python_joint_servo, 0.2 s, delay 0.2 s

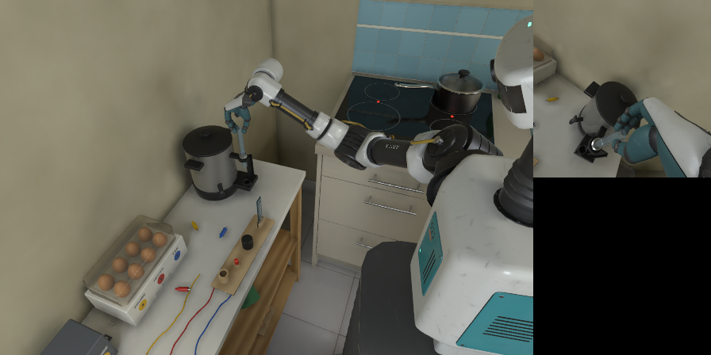R joints 37 44 83 38 -85 4, 542 -526 298, -1 0 -100, 98 -18 0, 12, tips 15 33 124, 24 60 125, 6 60 125, -10 43 56, -22 42 51. Torso joints 437. Base. Camera 218 337 945, 20 -70 -69, -97 -22 -6
arm.servo_j([0.639, 0.763, 1.450, 0.655, -1.478, 0.065])
arm.gripper.move(0.012)
arm.move_thumb(0.015, 0.033, 0.124)
arm.move_index(0.024, 0.060, 0.125)
arm.move_middle(0.006, 0.060, 0.125)
arm.move_ring(-0.010, 0.043, 0.056)
arm.move_little(-0.022, 0.042, 0.051)
torso.move(0.437)
base.move(0.000, 0.000, 0.000)

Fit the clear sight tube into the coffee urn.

arm.servo_j([0.539, 0.734, 1.403, 0.638, -1.337, 0.049])
arm.gripper.move(0.000)
arm.move_thumb(0.016, 0.046, 0.120)
arm.move_index(0.022, 0.053, 0.122)
arm.move_middle(0.006, 0.054, 0.123)
arm.move_ring(-0.010, 0.042, 0.056)
arm.move_little(-0.021, 0.041, 0.051)
